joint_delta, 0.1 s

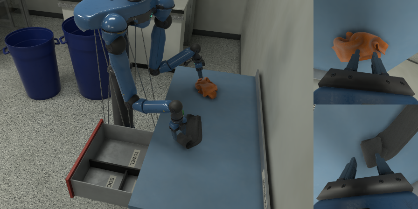R joints -3 10 106 8 -110 21, 503 -167 266, 10 13 -99, 26 95 15, 56. L joints 43 -13 139 0 -110 -3, 293 411 310, 19 17 -97, -63 78 1, 37. Torso joints 734. Base. Camera 1107 -1212 1458, -46 63 -63, 79 61 2

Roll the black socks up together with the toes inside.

R511508415522549480501 B500500500
